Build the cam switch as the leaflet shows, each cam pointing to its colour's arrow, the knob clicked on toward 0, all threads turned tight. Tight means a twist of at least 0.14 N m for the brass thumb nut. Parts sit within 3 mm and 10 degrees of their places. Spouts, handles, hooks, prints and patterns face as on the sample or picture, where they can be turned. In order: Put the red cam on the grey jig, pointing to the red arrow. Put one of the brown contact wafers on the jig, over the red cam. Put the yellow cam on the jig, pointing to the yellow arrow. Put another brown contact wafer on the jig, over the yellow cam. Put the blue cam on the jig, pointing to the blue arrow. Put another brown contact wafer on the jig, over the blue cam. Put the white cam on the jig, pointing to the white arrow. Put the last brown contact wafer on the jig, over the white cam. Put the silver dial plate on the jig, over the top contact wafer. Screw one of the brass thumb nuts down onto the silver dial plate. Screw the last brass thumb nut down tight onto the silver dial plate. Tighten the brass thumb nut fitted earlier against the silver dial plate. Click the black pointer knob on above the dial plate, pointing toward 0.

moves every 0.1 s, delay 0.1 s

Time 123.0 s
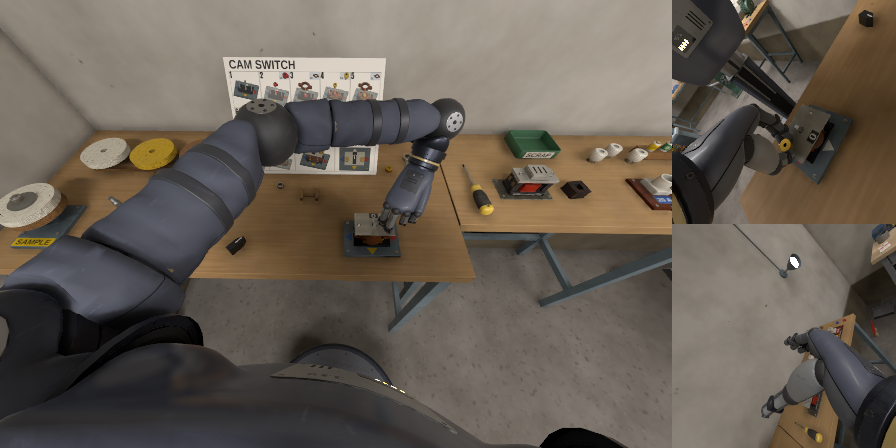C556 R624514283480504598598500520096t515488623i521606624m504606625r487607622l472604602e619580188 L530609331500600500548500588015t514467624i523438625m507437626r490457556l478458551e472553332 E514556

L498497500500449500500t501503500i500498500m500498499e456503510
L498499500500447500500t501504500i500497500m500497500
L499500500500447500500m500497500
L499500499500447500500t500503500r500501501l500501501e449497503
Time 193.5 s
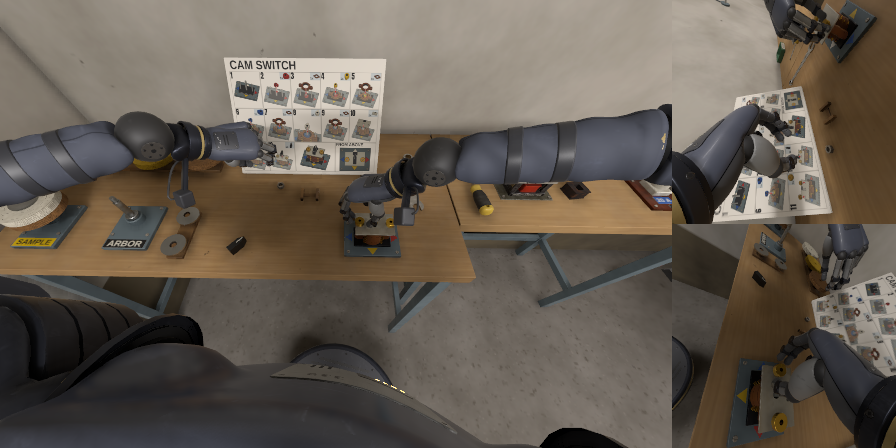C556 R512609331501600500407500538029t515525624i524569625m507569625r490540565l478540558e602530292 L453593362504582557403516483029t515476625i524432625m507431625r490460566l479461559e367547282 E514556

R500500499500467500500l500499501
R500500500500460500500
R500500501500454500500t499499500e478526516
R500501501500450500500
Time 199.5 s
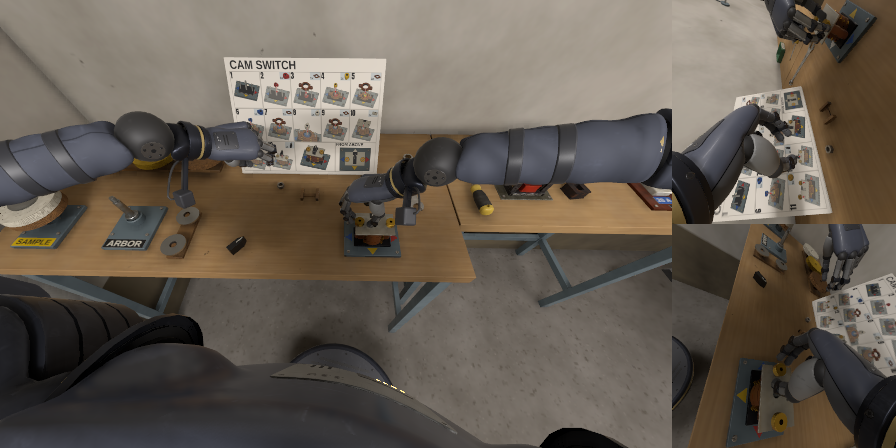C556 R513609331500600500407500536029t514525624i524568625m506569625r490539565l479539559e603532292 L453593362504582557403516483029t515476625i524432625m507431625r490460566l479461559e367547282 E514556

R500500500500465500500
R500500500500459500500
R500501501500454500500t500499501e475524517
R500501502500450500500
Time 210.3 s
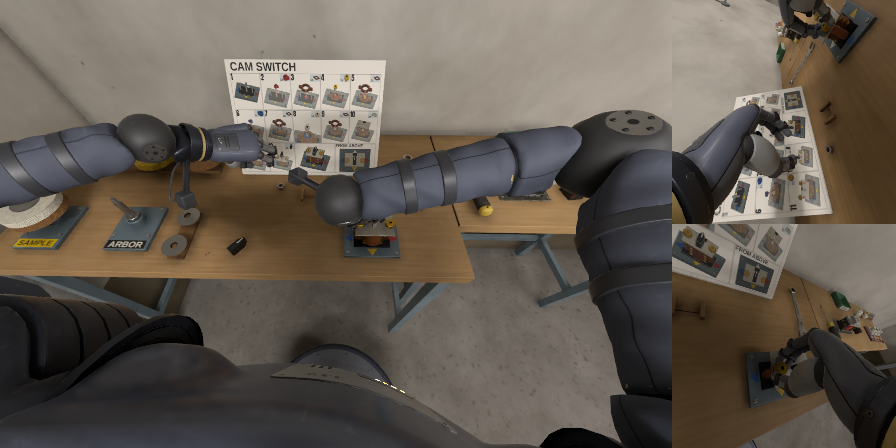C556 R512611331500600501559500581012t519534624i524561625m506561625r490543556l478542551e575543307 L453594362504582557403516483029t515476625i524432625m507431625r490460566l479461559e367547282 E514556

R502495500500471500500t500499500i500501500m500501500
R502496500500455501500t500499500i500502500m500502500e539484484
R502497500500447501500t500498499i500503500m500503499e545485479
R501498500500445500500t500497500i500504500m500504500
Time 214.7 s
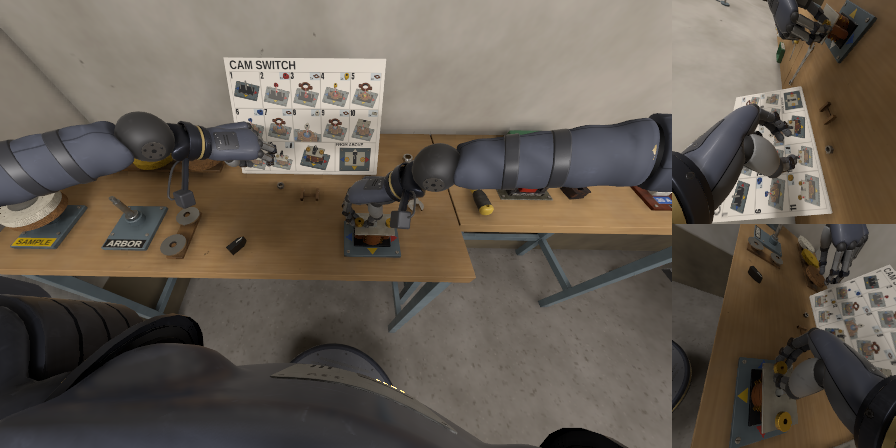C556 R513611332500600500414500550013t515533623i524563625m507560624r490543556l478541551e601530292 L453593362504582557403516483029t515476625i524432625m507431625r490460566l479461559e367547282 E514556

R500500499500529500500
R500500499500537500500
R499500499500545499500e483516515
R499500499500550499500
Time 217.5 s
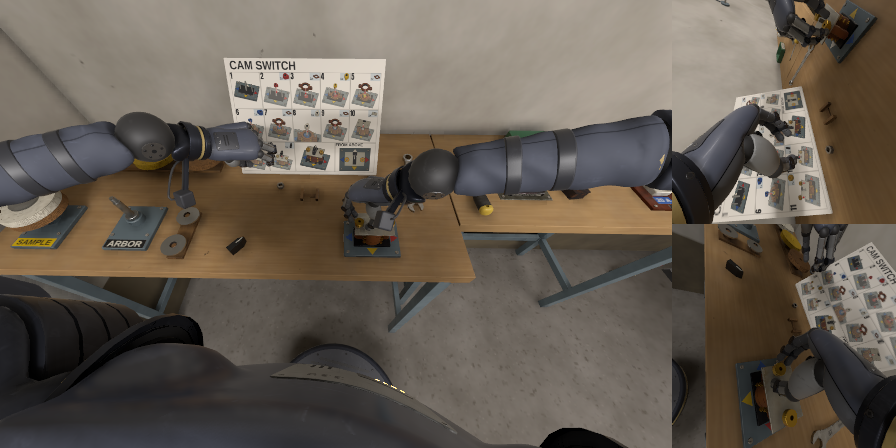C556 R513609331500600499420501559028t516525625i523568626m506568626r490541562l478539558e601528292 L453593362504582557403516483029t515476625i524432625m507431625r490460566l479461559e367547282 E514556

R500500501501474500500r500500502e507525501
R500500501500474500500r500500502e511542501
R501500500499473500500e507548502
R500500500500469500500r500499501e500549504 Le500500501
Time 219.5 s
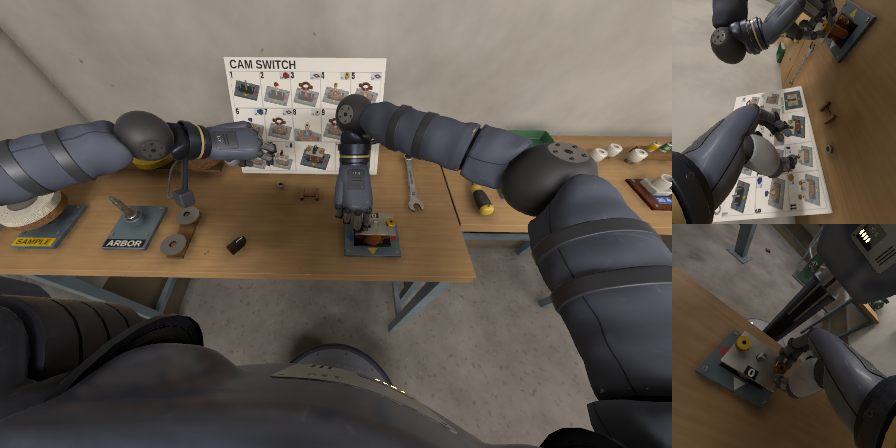C556 R512610332500600500495500400012t513534623i524563625m506560623r490540563l479540557e567554308 L453593362504582557403516483029t515476625i524432625m507431625r490460566l479461559e367547282 E514556

R502500500500553500500i498489496l500500498e547505486
R502500500500554500500t505519493i498488496m500494498r500500497l500500498
R502500499500555500500t506519493l500500498e550501479
R502500499501555500500m500493498r500501497l500501498
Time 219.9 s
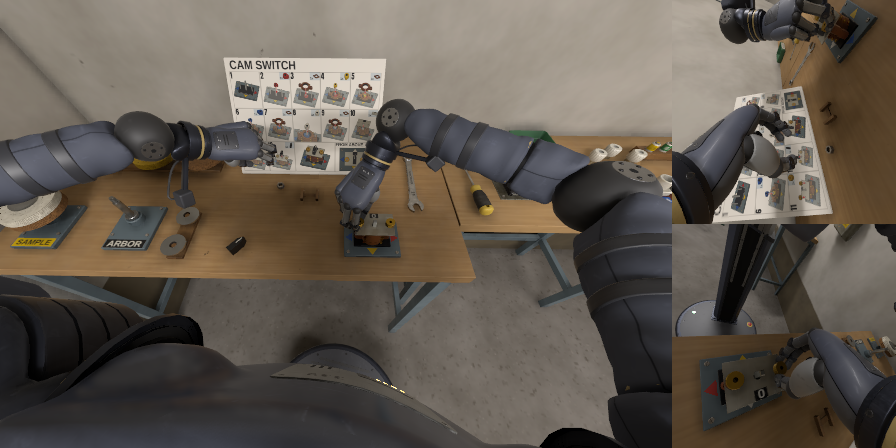C556 R512611332501600500426500433012t513534623i524563625m506560623r490540560l479540554e584557303 L453593362504582557403516483029t515476625i524432625m507431625r490460566l479461559e367547282 E514556

R502500499501554500500e544488476
R501500499501552501500r500501498l500501498e533474481
R500500498500543501500e520460487
R500500498500533501500e506450494
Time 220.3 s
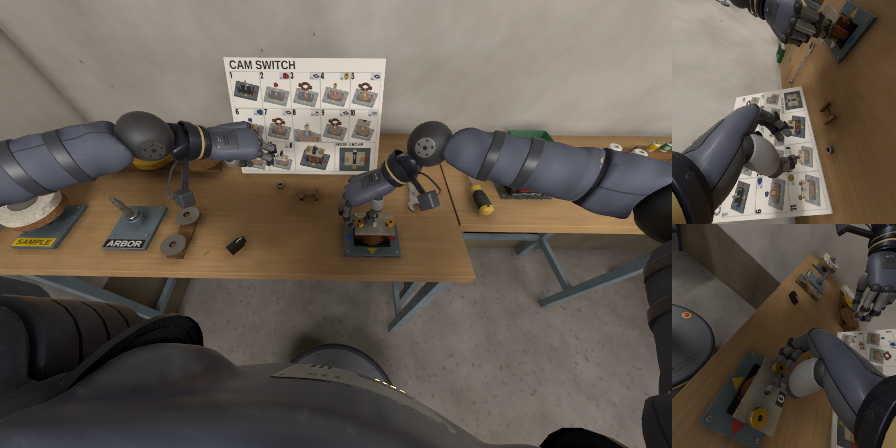C556 R512611332501600500400501504012t513534623i524563625m506559624r490541557l478541552e602551294 L453593362504582557403516483029t515476625i524432625m507431625r490460566l479461559e367547282 E514556

R500500498501529500500t506519493r500501499e497450497
R500500498501528500500
R500500498500527500500e495478499
R500500497499527500500t507519493i498488496r499501499
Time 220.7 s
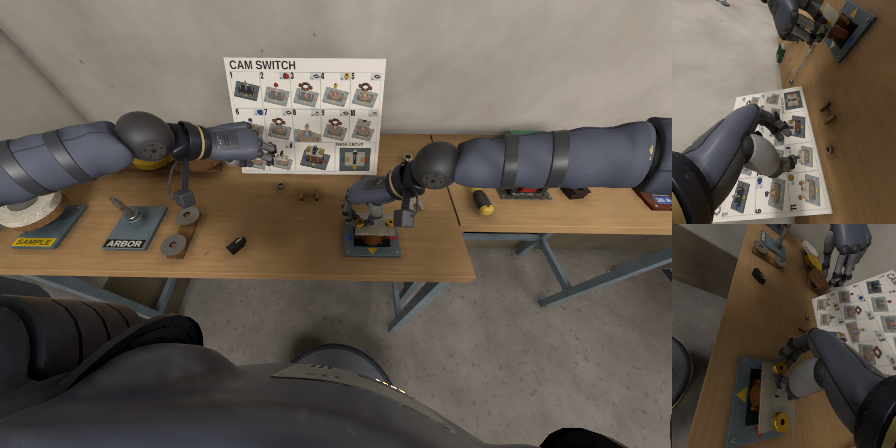C556 R513611332500600500409500542012t513534623i524563625m506559624r490542556l478541551e602532292 L453593362504582557403516483029t515476625i524432625m507431625r490460566l479461559e367547282 E514556

R499500497500527500500
R499500497500530499500
R499500497500538499500
R498500498501545500500
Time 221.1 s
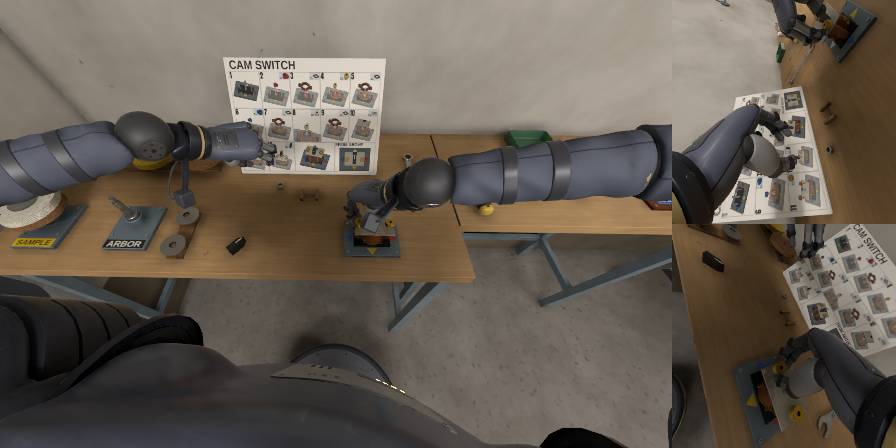C556 R513611331500600499440501580012t513534623i524563625m506559624r490543556l478542551e601533292 L453593362504582557403516483029t515476625i524432625m507431625r490460566l479461559e367547282 E514556

R498500498501550500500e471512520
R498500499500553499500t510519493m499492496
R498500499500555499500e454509523
R498500499500553499500t512519493 Le500500499
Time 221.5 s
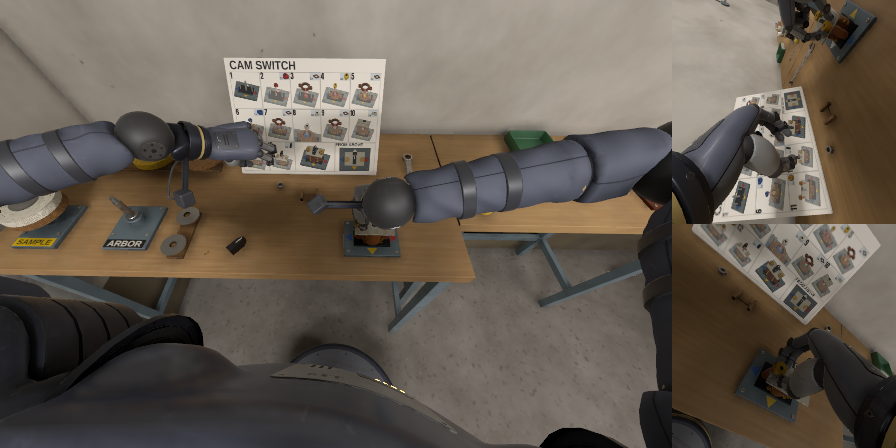C556 R513611331499600499510501599011t510535623i525562625m506560624r490543556l478542551e591539300 L453593362504582557403516483029t515476625i524432625m507431625r490460566l479461559e367547282 E514556

R498500499500540499500
R498500499500525499500t515518494i497488496m500494498
R497500499500512499500
R497500500500504499500
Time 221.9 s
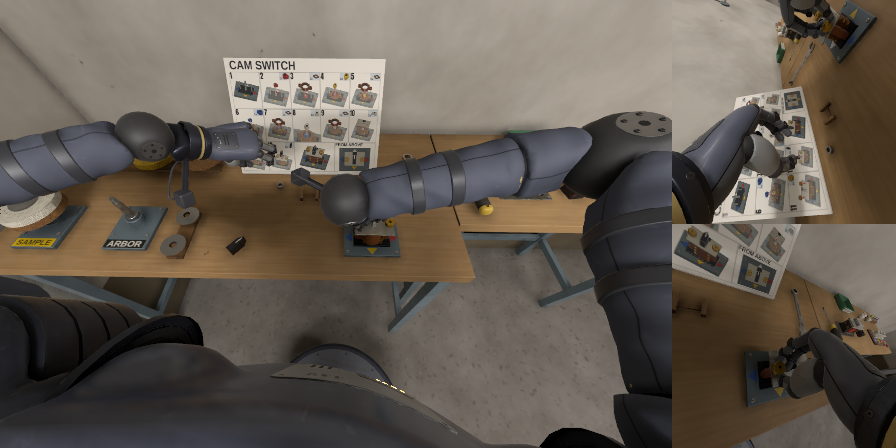C556 R513611331499600500558500582007t510536622i524562625m506555622r490543556l478542551e577543306 L453593362504582557403516483029t515476625i524432625m507431625r490460566l479461559e367547282 E514556

Rt516517494i497486495m500499499
hold
R497499501t513513496i497489496
R496497502500496500500t504504499i499496499m500499500
R496495502500489500500t500499500i500501500m500500501
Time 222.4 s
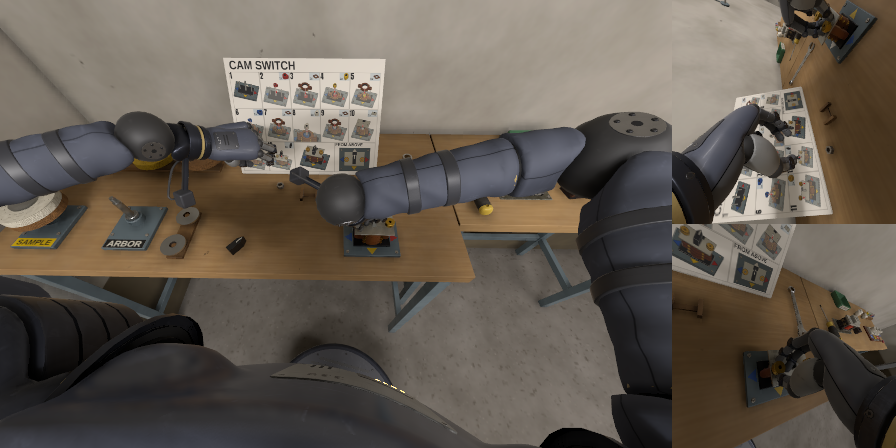C556 R513611330500600500559500581007t510537623i524563625m506555622r490543556l478542551e575543307 L453593362504582557403516483029t515476625i524432625m507431625r490460566l479461559e367547282 E514556

R497495502500474500500t500498500i500502500m500502500
R497495501500460500500t501497500i500503500m500503500
R498497501500454500500t501496500i500504500m500503499e538488484
R499498501500452500500t504492501i500505500m501508501r500500503l500499502
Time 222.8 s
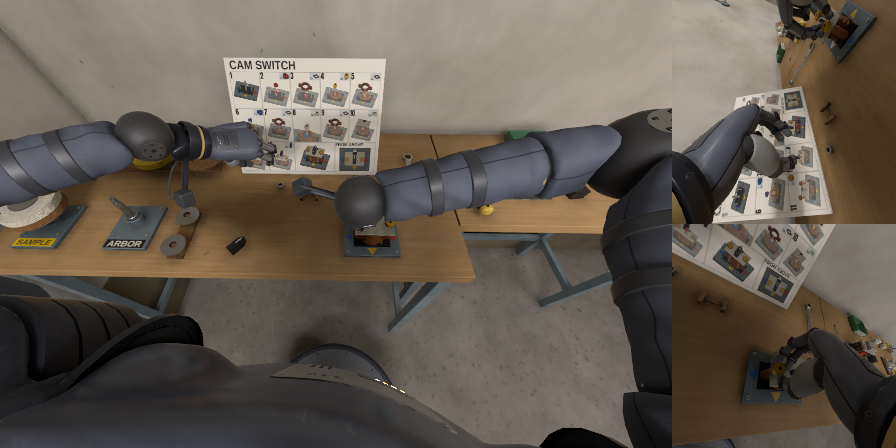C556 R512610331500600500528500596014t509533623i524565625m505559623r490543556l478542551e584540303 L453593362504582557403516483029t515476625i524432625m507431625r490460566l479461559e367547282 E514556

R499499500500452500500t504493501i500502500m501510501r500499504l501498505e538492479
R500500500500453500500t504495501m501509502r500498507l500499504
R501500500500456501500m500503501r500500504e523489483
R502500500500460501500i499500500r500501503l500500502e511478488
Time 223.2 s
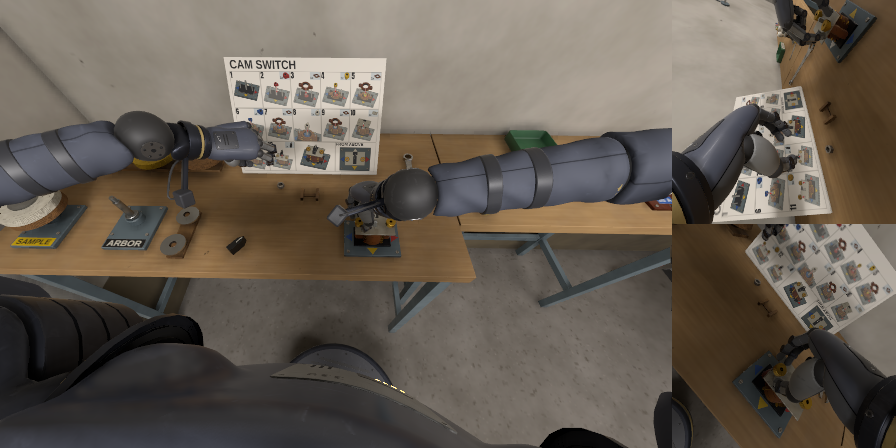C556 R512609331501600499458501591028t513526624i524569625m506569624r490541561l478540555e599536295 L453593362504582557403516483029t515476625i524432625m507431625r490460566l479461559e367547282 E514556

R502499501500465500500t501500500r500500502
R501499502500470500500r500500502l501500502
R499499502500473501500
R499500501500473501500r500499501l501500501e507518500 L500500500
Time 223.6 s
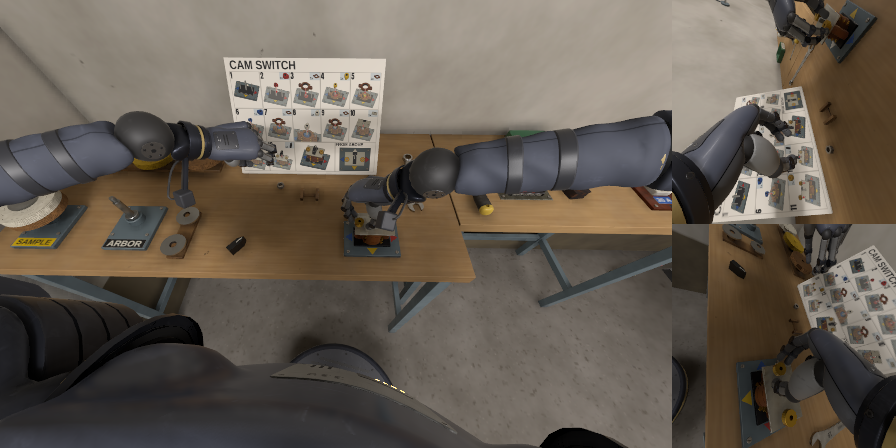C556 R513609331501600499418501557029t514525624i523569625m506569625r490541564l478540558e601528292 L453593362504582557403516483029t515476625i524432625m507431625r490460566l479461559e367547282 E514556

R500500500500471500500r500499501e511542501
R501500500500469500500l500499501e508556502
R501501500500469501500r500500501e501553503 Le500500500
R500504500500473501500
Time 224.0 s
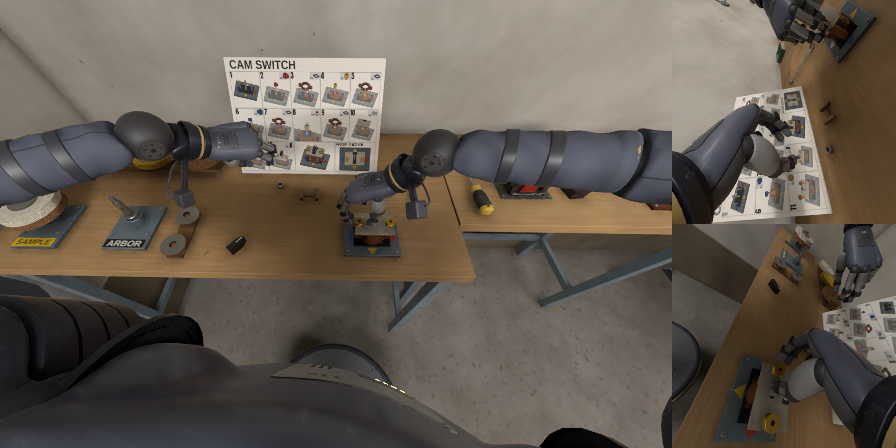C556 R512609331500600500402500518029t515525624i523569625m506569625r490541565l479540559e604542292 L453593362504582557403516483029t515476625i524432625m507431625r490460566l479461559e367547282 E514556

R499505500501479500500t500503500i500495500m500496500
R500504500501487499500t500510500i500489500m500489500
R501502500500494500500t501510498i500495499m500495499r500500499
R501500500500498500500t503525491i498488496m500489495r500500497l501501498
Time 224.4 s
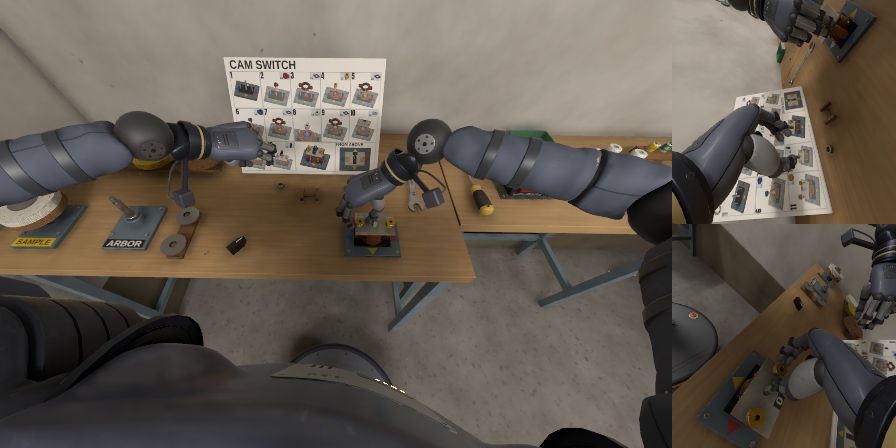C556 R512610331500600500401500487020t515529624i523564626m506565625r490541566l478539559e601553294 L453593362504582557403516483029t515476625i524432625m507431625r490460566l479461559e367547282 E514556

Rt505537481i497482492m499484491
Rt505537480i497480491m499483491r500500497l501501497
R499499500500502500500t505537481i497478491m499482492r500500497
R499499499500508500500m500484492l500500498
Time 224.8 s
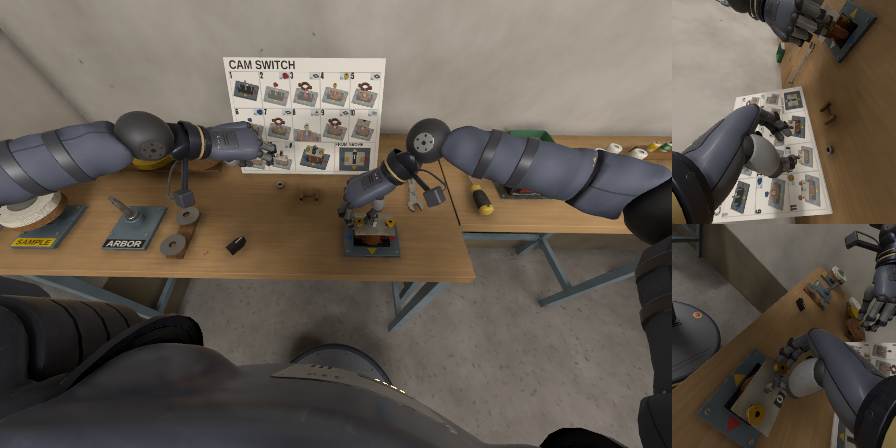C556 R512611331500600500401500485011t515535623i524563625m505560623r490541563l479540557e601553294 L453593362504582557403516483029t515476625i524432625m507431625r490460566l479461559e367547282 E514556

R499499499500517500500m501485493r500500497l500500498
R499499499500527500500t506537480m501486493l500500498
R499499499500534500500t507536481i495480492m500486493r500501497l500501498
R500500499500536500500t509535482i495482492m499486493r500501497l500501498
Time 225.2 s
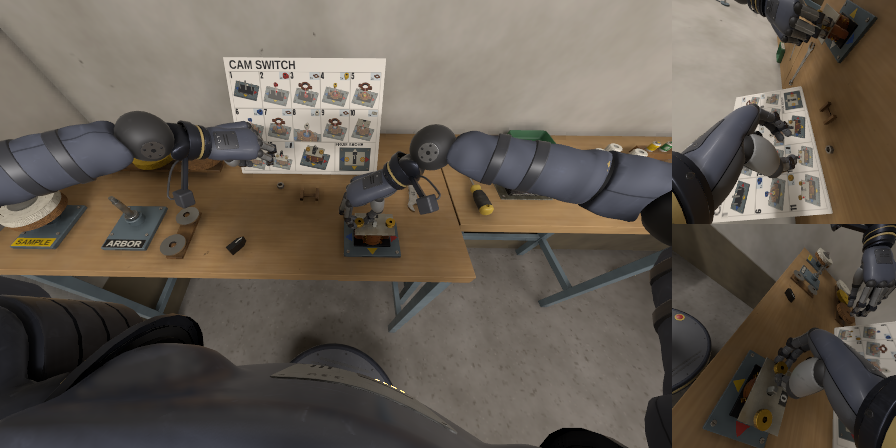C556 R512611331500600500400500509010t512535623i526561625m506560624r490541560l478540554e604550292 L453593362504582557403516483029t515476625i524432625m507431625r490460566l479461559e367547282 E514556

R500500499500534500500t509528487i496485494m499489495l500501498e505487496
R500500499500530500500t510522491i497488495m499491496r500501498l500501498e503501498
R500500500500524500500t511524490i497487495
R500499500500515500500t511527488i497485494m500488495r500501499
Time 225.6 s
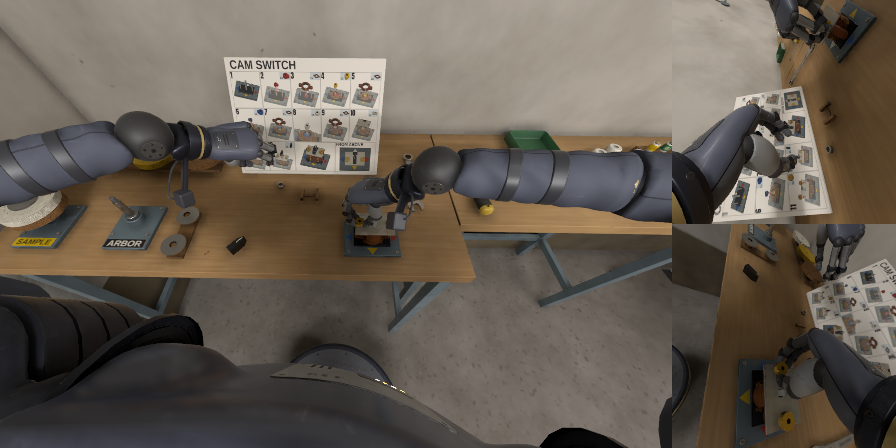C556 R513611331500600500416500555011t510535623i524561625m506561624r490542557l478542551e606545290 L453593362504582557403516483029t515476625i524432625m507431625r490460566l479461559e367547282 E514556

R499499500500507500500t511532485i496482493m500487494r500501499
Rt511535482i496480491m500485492
hold
Rm499485493
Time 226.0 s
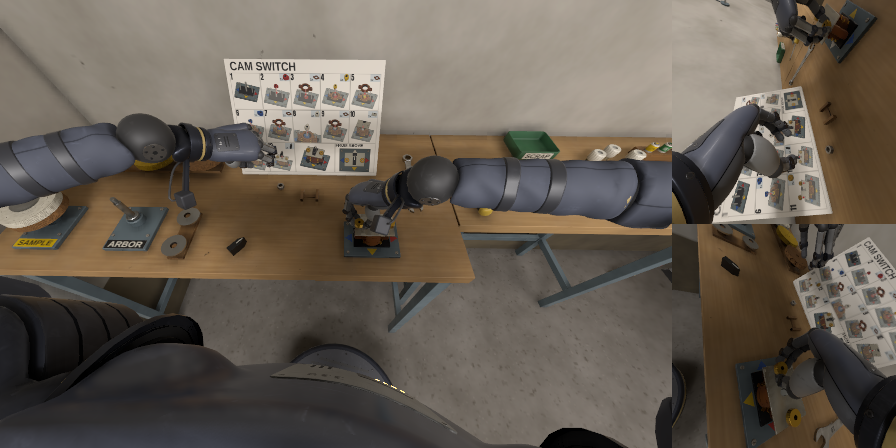C556 R512612331500600500425500566011t512535623i524562625m507560624r490543556l478542551e606547291 L453594362504582557403516483029t515476625i524432625m507431625r490460566l479461559e367547282 E514556

R499500499500505500500t512536481
R499500499500512500500
R499500499500519500500
R499500499500525500500t513535481
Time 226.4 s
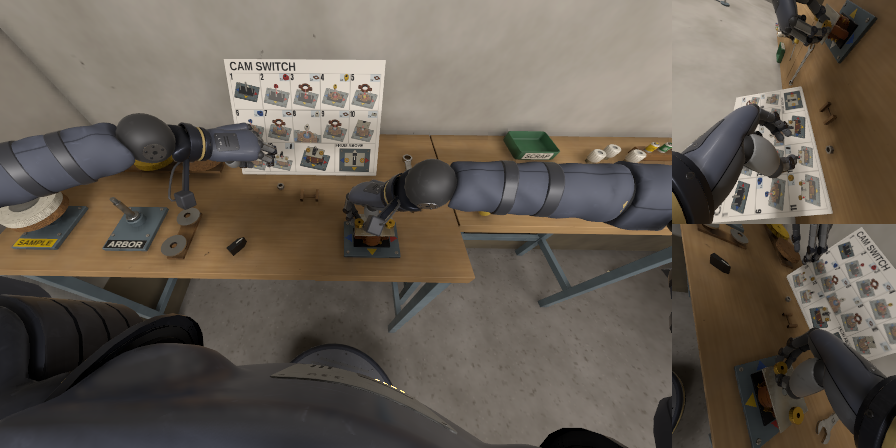C556 R513612331500600500433500574011t512535623i525561624m507560624r490543555l478542551e606548291 L453594362504582557403516483029t515476625i524432625m507431625r490460566l479461559e367547282 E514556

R499499499500526500500e490506508
R499499499500522500500
R499499500500515500500t514534482
hold
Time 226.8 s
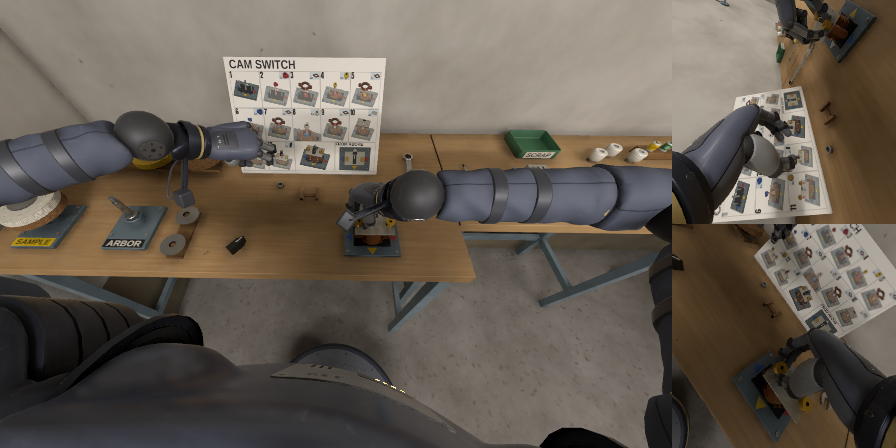C556 R513610331500600500461500592011t512535623i525561625m507561624r490543555l478542551e602550294 L453593362504582557403516483029t515476625i524432625m507431625r490460566l479461559e367547282 E514556

R499499500500502500500
hold
Rt515534482i495481492m498486493
R499499500500505500500
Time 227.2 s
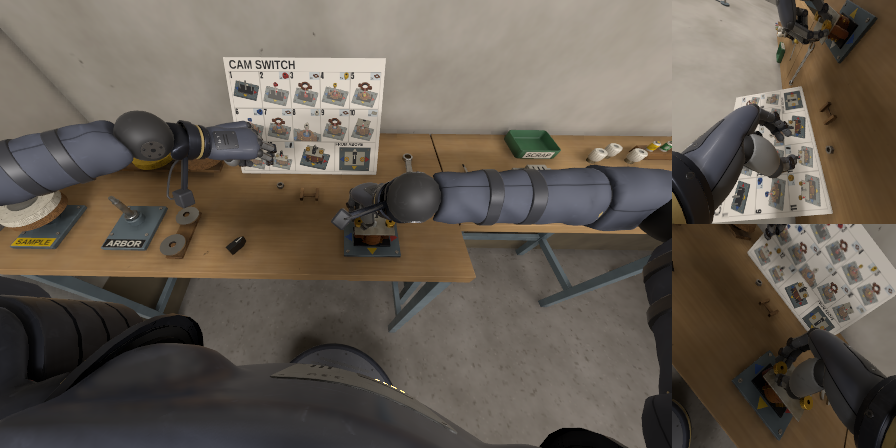C556 R512611331499600500464499593011t512535623i525561625m507560624r490543555l478542551e601551294 L453593362504582557403516483029t515476625i524432625m507431625r490460566l479461559e367547282 E514556

R499499500500513500500
R499500500499520499500i498479491m501488494e485502510
R499500500499525499500t512536481i499478491
R498500500500526500500
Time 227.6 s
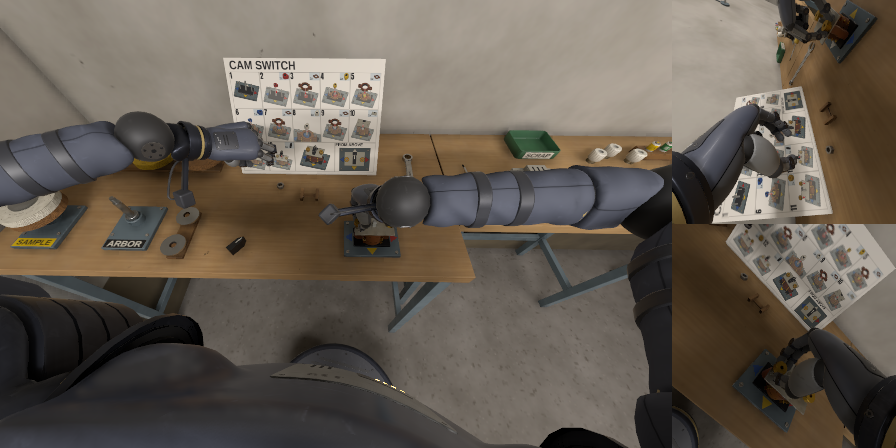C556 R513611331500600500485500599011t517534623i522563625m505558623r490543555l478542551e598552296 L453593362504582557403516483029t515476625i524432625m507431625r490460566l479461559e367548282 E514556

R497499500500523500500e480504511
R497499500500515500500
Rt511534482m499489495
hold
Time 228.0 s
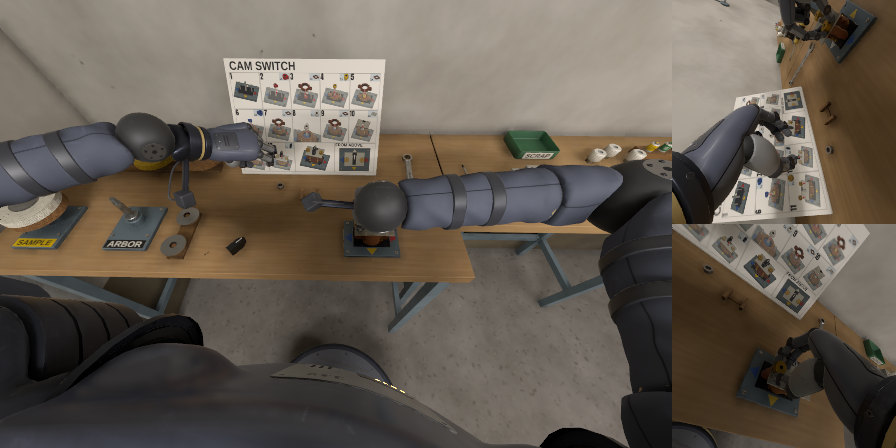C556 R513611331500600500512500599011t515534623i526562625m506559623r490543555l478542551e591554300 L453593362504582557403516483029t515476625i524432625m507431625r490460566l479461559e367547282 E514556

Rt511533483m499490495
hold
R498499501499505500500
R498500501499513500500m500491496
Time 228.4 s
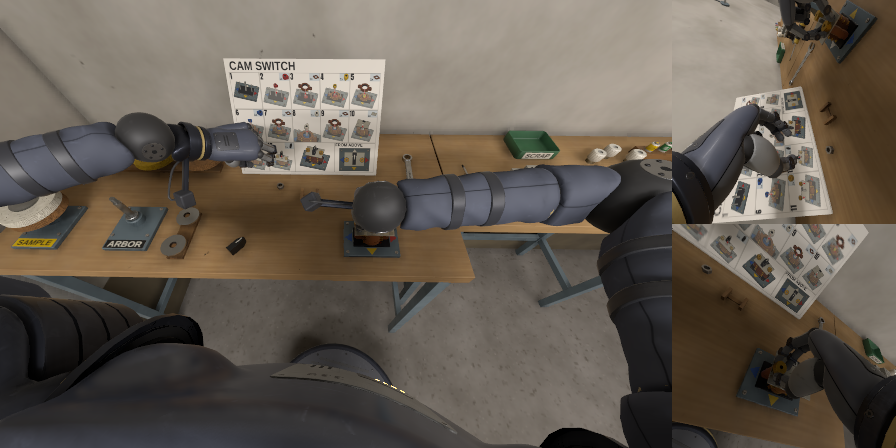C556 R512611331500600500513500599011t516534623i526562625m505558623r490543555l478542551e590554301 L453593362504582557403516483029t515476625i524432625m507431625r490460566l479461559e367547282 E514556

R497500501500520500500
R497500501500525499500m500494498e475505510
R498500501500525499500e474499510
R498500501500522500500t508532484m500492496e479494508
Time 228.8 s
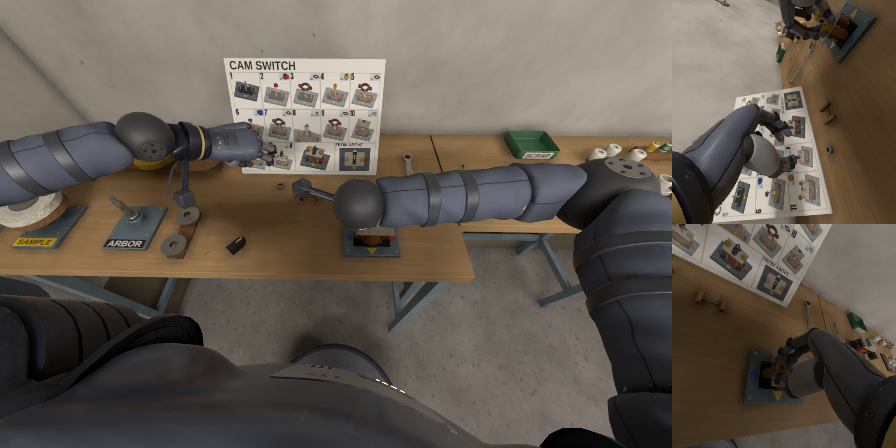C556 R512611331500600500542500591010t518535623i526562625m505559624r490543555l478542551e583556304 L453593363504582557403516483029t515476625i524432625m507431625r490460566l479461559e367547282 E514556

R499500501499515500500
R499500501499507500500t508531485m501491496
hold
Rt509532484
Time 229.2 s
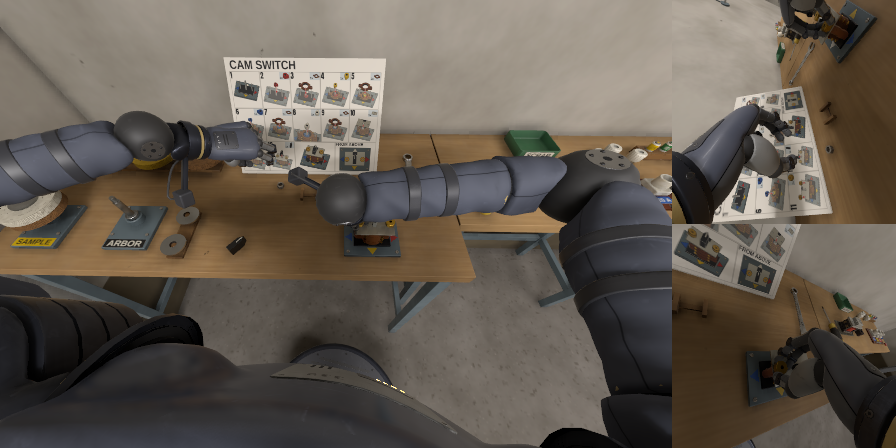C556 R512611331500600500557500582010t517535623i526561625m505560624r490543555l478542551e577555306 L453593362504582557403516483029t515476625i524432625m507431625r490460566l479461559e367547282 E514556

Rt508530486e498495501
R499498501500498500500t504515495i497490497m500495499
R500495501500493500500t499500500i500501500m499500500e506487499
R500495501499480500500t500499500i500501500m500501500e516482496
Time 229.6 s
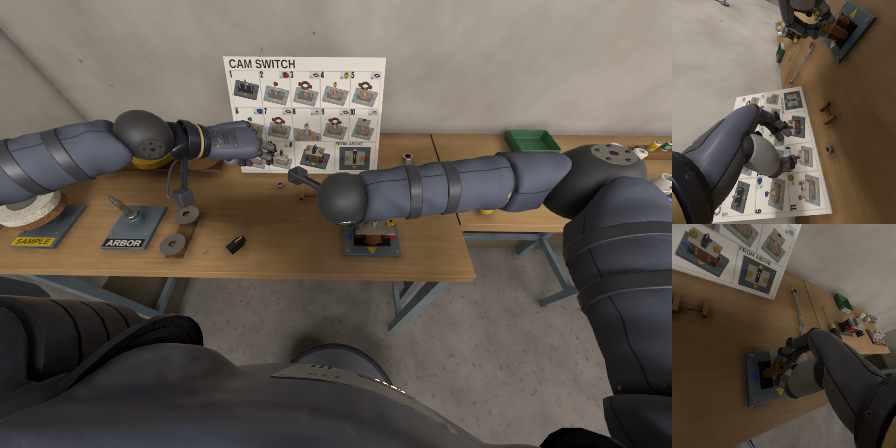C556 R512610330500600500555500583012t517534623i526562625m506560624r490543555l478542551e578553306 L453592362504582557403516483029t515476625i524432625m507431625r490460566l479461559e367547282 E514556

R500496501500463500500t500498500i500502500m500503500e531483489 Le500498500
R501497501500452500500t500498499i500504499m501503499e542488483
R502499500500449500500t499494500i500505500m500506500r500498502l500499502
R502501500500449500500t499493500i499504500m501506500r500499503l500499503e540491477
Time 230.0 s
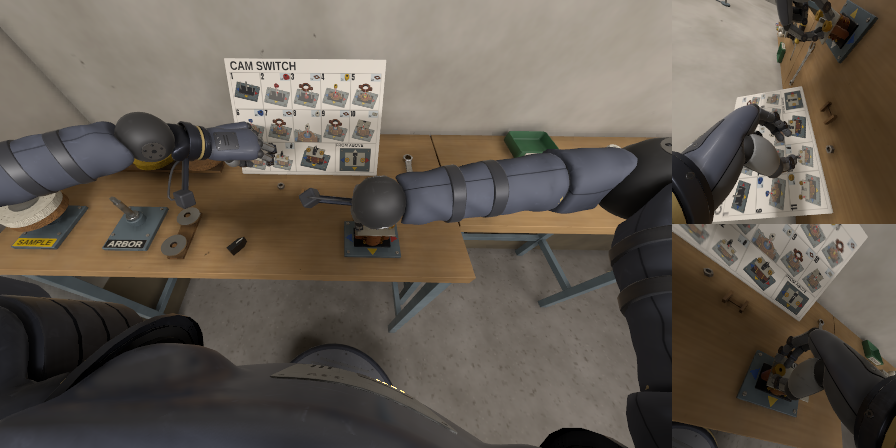C556 R512610331500600500502500600019t517530623i526565625m506564624r490543556l478542551e589547301 L453594362504582557403517483029t515476625i524432625m507431625r490460566l479461559e367547282 E514556

R501500500500449500500t499495501i498502501m500504501r500498507l501498506
R500501501500458501500l501499504
R500504501500471501500t499501501m500501501r500499507l501499505
R501505500500482500500t499510500i499491500m500492500
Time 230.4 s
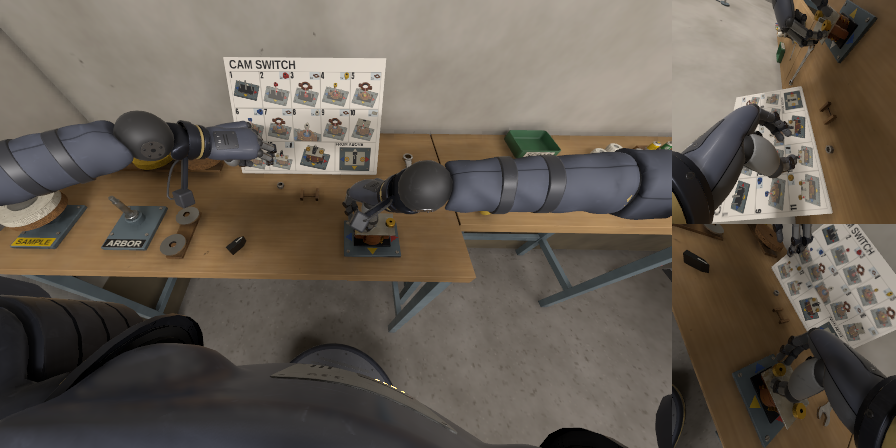C556 R512609331500600500440500580029t516524624i524569626m506569625r490540563l478540556e603543293 L453593362504582557403516483029t515476625i524432625m507431625r490460566l479461559e367547282 E514556

R501502500500490500500t500506499i499496499m500498499r500500502
Rt502522493i498488497m500489496r500501498l500500499e501496499
Rt505536482i497481492m500483492r500500497l500500497
Rt505539480i497478491m499482492r500500497
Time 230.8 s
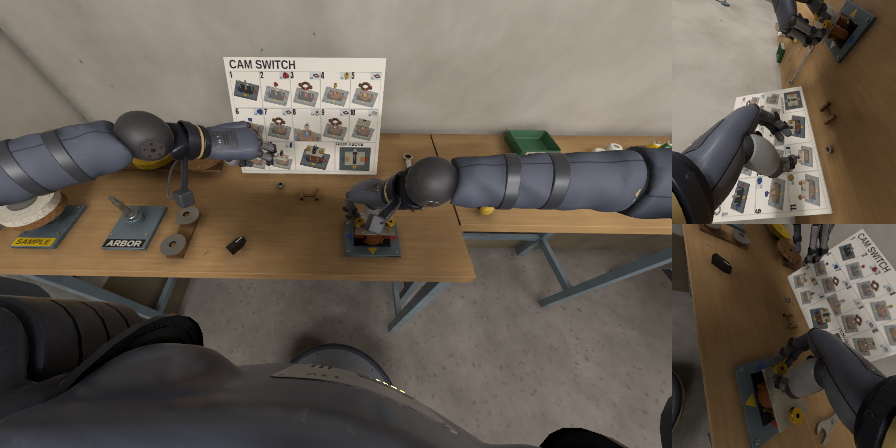C556 R513610331500600500430500571014t515533623i524563625m506562623r490541564l479539558e605542292 L453593362504582557403516483029t515476625i524432625m507431625r490460566l479461559e367547282 E514556

Rt505536482i497479492m499486494r500500497l501501498
R499500500499504500500t505531485i497482493m499489495r500500497l501501498
R499500500499512500500t506534482i496481492m500487494r500500497l501501498
R499500500500525500500t507538479i495479491m500485493r500500497l500500498
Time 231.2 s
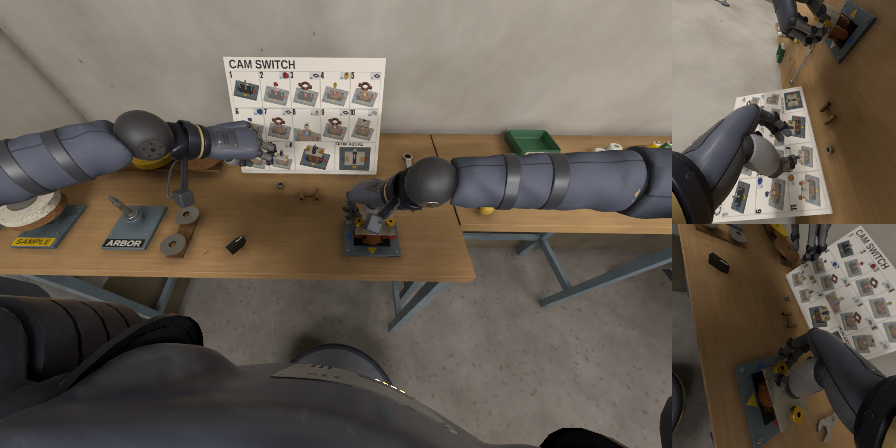C556 R513610331500600500433500574011t513535623i525562625m505560623r490540561l479540555e605542292 L453592362504582557403516483029t515476625i524432625m507431625r490460566l479461559e367547282 E514556

R499500500500539500500t509540477i495477490m500483492l500500498
R499500500500539500500t511538478i495478490r500501497l500500498e477508516
R498499500501529500500t512536479m501487493l500501498
R498499501501517500500t510531483i491485493m502492495
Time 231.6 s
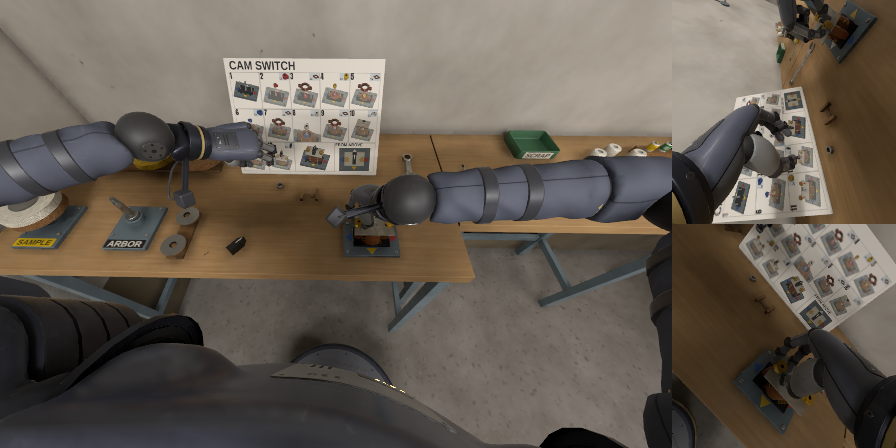C556 R512612331499600499476500597004t508539621i528561625m503554621r491541557l479541552e599547296 L453593362504582557403516483029t515476625i524432625m507431625r490460566l479461559e366548282 E514556

R499499502t512528486i495483493m502492495r499501499
R498499501500502499500t512525488m502493496
Rt513523489m501495497r499502499
Rt512521491i495484494m500496498
